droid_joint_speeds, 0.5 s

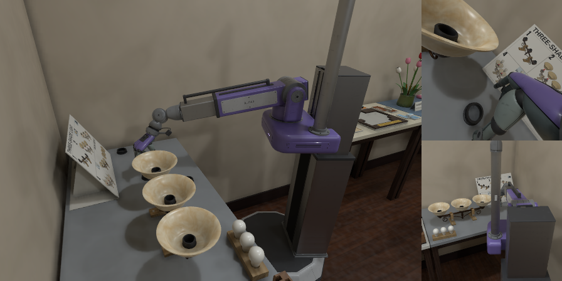R joints -4 79 137 28 -52 -50, 730 125 89, 0 0 -100, 75 66 0, 65, tips 15 -9 122, 16 103 119, 6 38 90, -9 32 80, -20 34 77. Torso joints 703. Base. Camera 447 1177 726, -2 -90 -44, -100 2 1

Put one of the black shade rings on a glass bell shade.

[0.00, -0.09, 0.012, 0.04, 0.08, -0.06, 0.48, 0.000, 0.025, 0.001, 0.000, -0.021, 0.008, -0.001, -0.002, -0.004, 0.000, 0.000, 0.000, 0.001, -0.003, -0.007, 0.000, 0.000, 0.000, 0.000]
